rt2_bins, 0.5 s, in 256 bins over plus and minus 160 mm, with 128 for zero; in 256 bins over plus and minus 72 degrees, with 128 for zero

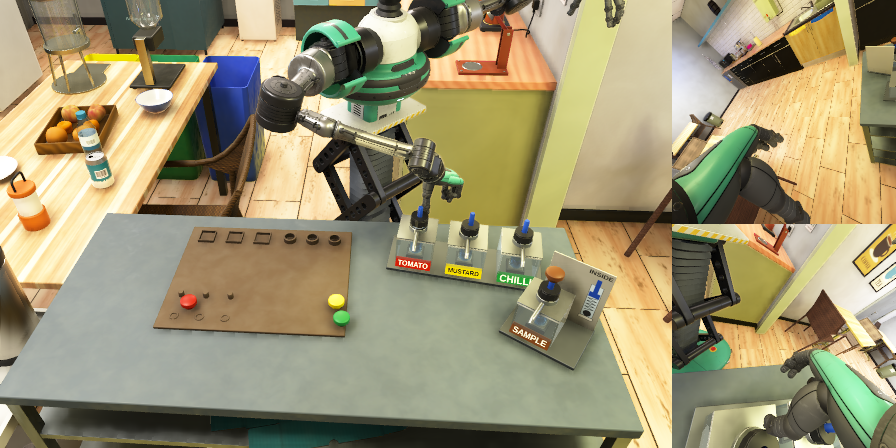R 399 -183 137, 1 1 -100, -10 100 0, 65, tips 18 10 124, 23 90 125, 6 90 125, -10 40 66, -22 39 59. L 380 400 464, 0 0 -100, -100 0 0, 96, tips 15 12 123, 21 -106 124, 4 -106 125, -13 -107 122, -28 -104 102. Base. Camera 1083 -1080 985, -59 49 -64, 65 76 -1

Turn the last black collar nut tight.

0 125 99 127 128 128 128 55 128 123 128 128 128 128 128 128 128 128 128 128 128 128 128 128 128 128 128 128 128 0 128 128 128 128 128 128 128 128 128 128 128 128 128 128 128 128 128 128
